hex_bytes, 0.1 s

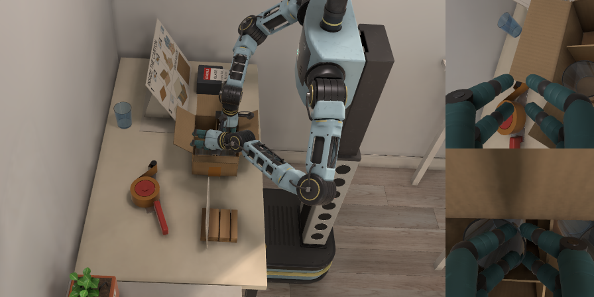R 104 1504 1341, -1 100 6, -1 6 -100, 1, tips 18 -10 130, 19 7 130, -19 8 130, -19 -8 131. L -11 1378 1189, -66 58 48, 74 63 26, 12, tips 18 14 131, 19 -14 131, -19 -14 131, -19 14 131. Base. Camera 1609, 4 77 64, 100 -6 0

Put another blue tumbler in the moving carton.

800800800800800800F338007F280280081380280080E8008007F2801800800800800800800E3E800800800800800800800800800800800800800800800
